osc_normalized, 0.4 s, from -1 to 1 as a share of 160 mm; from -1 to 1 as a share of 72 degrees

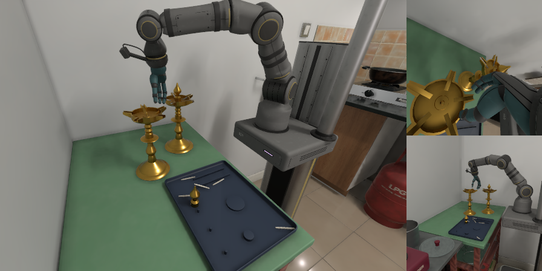R 502 -113 269, 16 31 -94, -52 -78 -34, 50, tips 12 9 104, 18 71 105, 4 71 105. Base. Camera 664 483 467, -44 -76 -48, -88 48 4

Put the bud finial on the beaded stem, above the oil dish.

[-0.157, 0.402, -0.132, -0.177, 0.080, 0.035, -0.40, 0.000, 0.000, 0.000, 0.000, 0.000, 0.000, 0.000, 0.000, 0.000, 0.000, 0.000, 0.000]
